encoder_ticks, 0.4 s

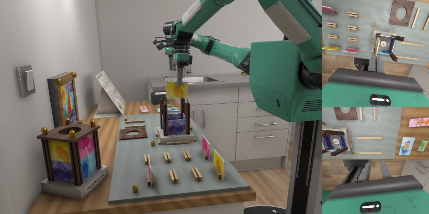R joints 129 72 -107 112 -70 104 -149, 468 -404 1111, 0 1 -100, 18 -98 -1, 31. L joints 134 3 -117 97 130 -67 73, 496 -79 1079, 8 0 -100, -3 -100 0, 2. Torso joints 576. Base. Camera 688 881 1225, -11 -96 -25, -99 12 -3
3521,2864,832,3327,1248,3233,355,31,3576,2087,722,3148,3530,1282,2882,2,576,0,0,2048

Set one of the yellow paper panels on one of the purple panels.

3521,2864,832,3327,1248,3233,354,31,3579,2075,721,3140,3533,1284,2909,0,576,0,0,2048
